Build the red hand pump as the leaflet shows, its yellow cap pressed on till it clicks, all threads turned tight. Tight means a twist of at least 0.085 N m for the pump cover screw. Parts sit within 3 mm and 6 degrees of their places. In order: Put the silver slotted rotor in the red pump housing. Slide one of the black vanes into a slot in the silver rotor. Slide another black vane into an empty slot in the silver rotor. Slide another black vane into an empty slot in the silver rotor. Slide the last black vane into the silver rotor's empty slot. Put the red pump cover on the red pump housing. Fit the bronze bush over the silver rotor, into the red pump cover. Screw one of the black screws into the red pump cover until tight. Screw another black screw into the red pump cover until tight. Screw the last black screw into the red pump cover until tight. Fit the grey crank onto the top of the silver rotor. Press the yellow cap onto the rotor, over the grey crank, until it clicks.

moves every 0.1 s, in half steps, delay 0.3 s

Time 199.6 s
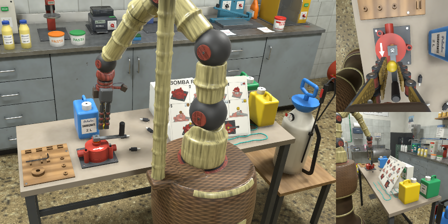C530 R442712588493600497467500594022e504564550

R495502497500498502500
hold
hold
hold
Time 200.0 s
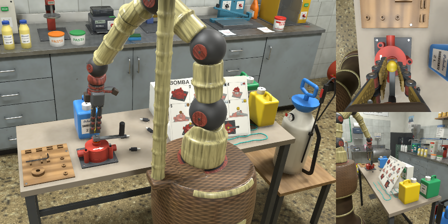C530 R433716585492600496459500591022e498567551

R502496498
R504496499
hold
R504496501
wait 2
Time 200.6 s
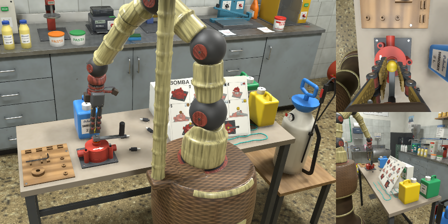C530 R433716585492600496459500591022e498568551

hold
R508504500
R514512503
R516516503
R512514502500502500500
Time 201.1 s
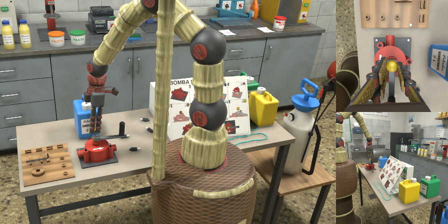C530 R433716585492600496459500591022e498568551

R506510501500510500500
R504508499502520500500
R502504498502532500500
R505502497500544500500
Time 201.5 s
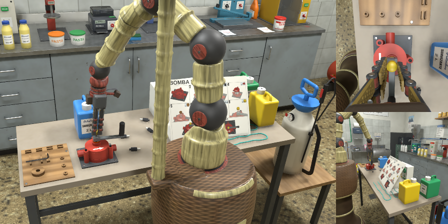C530 R435719586492600496459500591022e497569552

R502498498500550502500
R502500498500550502500
R502500498500550500500
R503500496500550500500
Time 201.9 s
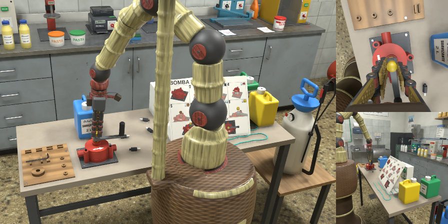C530 R435721586491600498479500598022e497569552

R503500496500548500500
R502500498500542500500
R502502498500534500500
R502502498500526500500
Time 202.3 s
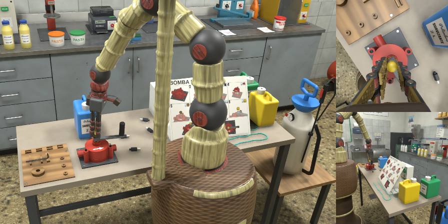C530 R435721586491600502514500599022e496569551

R502500498500516500500
R502500498
hold
hold
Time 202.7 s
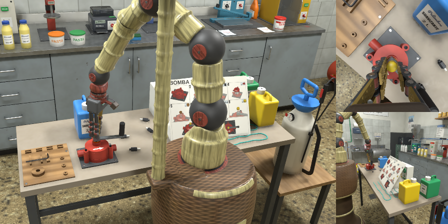C530 R435722586492600504538500593022e496569551

R502504498
R502506498
R502510498
R502512498
R502516498
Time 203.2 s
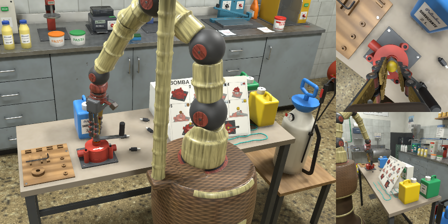C530 R435722586492600504541500591022e495569551

R502520498
R502522498
R502524498
R502524498
